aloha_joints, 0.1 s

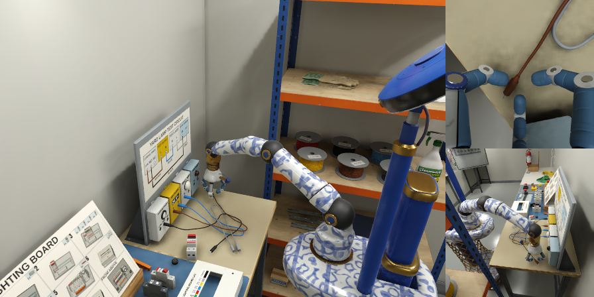R joints 26 61 8 52 -8 66 -60, 640 -237 20, 1 0 -100, 75 66 1, 34, tips 0 -25 133, 22 13 133, -21 13 133. Torso joints 522. Base. Camera 119 1094 1013, 30 -84 -46, -94 -34 1
[0.452, 1.066, 0.147, 0.912, -0.140, 1.158, -1.049, 0.24, 0.000, -0.025, 0.133, 0.022, 0.013, 0.133, -0.021, 0.013, 0.133, 0.522, 0.000, 0.000, 0.000]

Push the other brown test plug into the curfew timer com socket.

[0.452, 1.090, 0.146, 0.917, -0.142, 1.131, -1.049, 0.24, 0.000, -0.025, 0.132, 0.022, 0.014, 0.133, -0.021, 0.013, 0.132, 0.522, 0.000, 0.000, 0.000]
